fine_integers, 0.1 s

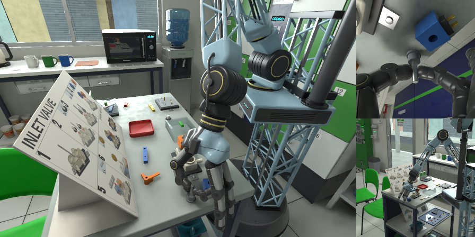R 412 537 35, 22 34 -92, -80 60 3, 5, tips 0 -17 157, 30 95 176, 0 12 160, -30 95 176. Camera 445 834 427, 2 -86 -50, -100 -4 2
41224,53732,3485,-12275,24867,3013,513,0,-1652,15709,3034,9545,17628,0,1191,15975,-3034,9499,17640

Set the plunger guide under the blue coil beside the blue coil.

41230,53672,3482,-12286,24829,2997,0,0,-1347,15568,3034,9509,17644,0,647,15714,-3034,9550,17605
